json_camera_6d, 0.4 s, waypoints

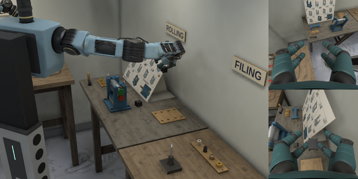R 165 -139 1719, -20 26 95, 96 -12 24, 57, tips 19 -37 131, 19 37 131, -19 18 130, -19 -19 130. L -600 -381 1924, 76 54 34, 10 43 -90, 47, tips 19 32 131, 19 -31 131, -19 -31 131, -19 31 131. Base. Camera 1681, 0 -90 -44
{"right": {"position": [0.165, -0.139, 1.719], "rotation": [-0.175, -0.958, 0.226, 0.964, -0.120, 0.235], "gripper": 0.057, "thumb": [0.019, -0.037, 0.131], "index": [0.019, 0.037, 0.131], "middle": [-0.019, 0.018, 0.130], "ring": [-0.019, -0.019, 0.130]}, "left": {"position": [-0.600, -0.381, 1.924], "rotation": [0.637, -0.719, -0.278, 0.095, 0.432, -0.897], "gripper": 0.047, "thumb": [0.019, 0.032, 0.131], "index": [0.019, -0.031, 0.131], "middle": [-0.019, -0.031, 0.131], "ring": [-0.019, 0.031, 0.131]}, "base": [0.000, 0.000, 0.000]}

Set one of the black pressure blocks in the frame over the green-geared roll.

{"right": {"position": [0.164, -0.140, 1.718], "rotation": [-0.175, -0.958, 0.226, 0.964, -0.121, 0.235], "gripper": 0.058, "thumb": [0.019, -0.037, 0.131], "index": [0.019, 0.037, 0.131], "middle": [-0.019, -0.002, 0.121], "ring": [-0.019, 0.002, 0.121]}, "left": {"position": [-0.600, -0.382, 1.924], "rotation": [0.636, -0.720, -0.278, 0.095, 0.431, -0.897], "gripper": 0.047, "thumb": [0.019, 0.032, 0.131], "index": [0.019, -0.032, 0.131], "middle": [-0.019, -0.032, 0.131], "ring": [-0.019, 0.032, 0.131]}, "base": [-0.002, 0.005, -0.073]}
